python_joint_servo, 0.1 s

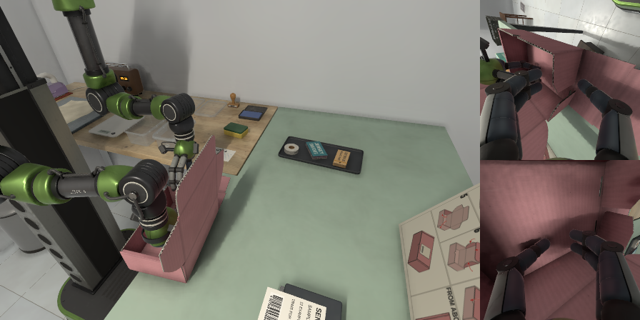R joints -14 6 91 -9 -96 -80, 498 -61 31, 2 53 -85, -7 85 52, 30, tips 0 -24 145, 12 23 147, -12 24 147. L joints -10 -10 111 3 -96 -68, 426 67 68, 19 -68 -71, -10 70 -70, 55, tips 0 36 145, 12 -35 147, -12 -35 146. Torso joints 701. Base. Camera 818 -402 588, -31 74 -59, 93 36 -4
right.servo_j([-0.243, 0.107, 1.583, -0.153, -1.669, -1.390])
right.gripper.move(0.030)
right.move_thumb(0.000, -0.024, 0.145)
right.move_index(0.012, 0.023, 0.147)
right.move_middle(-0.012, 0.024, 0.147)
left.servo_j([-0.166, -0.175, 1.938, 0.056, -1.672, -1.192])
left.gripper.move(0.055)
left.move_thumb(0.000, 0.036, 0.145)
left.move_index(0.012, -0.035, 0.147)
left.move_middle(-0.012, -0.035, 0.146)
torso.move(0.701)
base.move(0.000, 0.000, 0.000)

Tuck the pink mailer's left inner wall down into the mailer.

right.servo_j([-0.242, 0.107, 1.574, -0.152, -1.661, -1.389])
right.gripper.move(0.041)
right.move_thumb(0.000, -0.035, 0.148)
right.move_middle(-0.012, 0.023, 0.147)
left.servo_j([-0.164, -0.175, 1.938, 0.055, -1.672, -1.194])
left.move_thumb(0.000, 0.037, 0.145)
left.move_index(0.012, -0.035, 0.146)
